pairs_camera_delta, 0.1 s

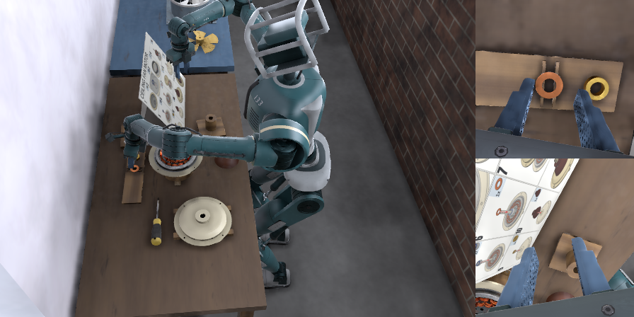R -224 -345 1775, -4 65 76, 70 -53 49, 36. L -404 7 1692, -21 61 76, 8 -77 63, 42. Base. Camera 1371, 3 -64 -76

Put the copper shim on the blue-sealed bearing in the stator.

R: position x=+0 y=+0 z=+0 | L: position x=-3 y=+8 z=+6 | base forward=+0 left=+0 turn_left=+0.0
